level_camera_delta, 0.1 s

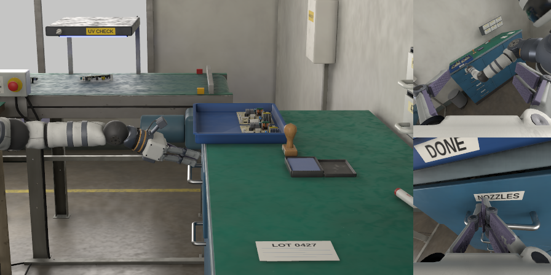R -39 554 1858, 89 37 25, 18 21 -96, 0. L -825 232 1779, 93 11 -34, -35 41 -84, 120. Camera 1322, 0 26 97, 100 0 0

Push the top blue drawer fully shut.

R512499501500500500500 L500500500
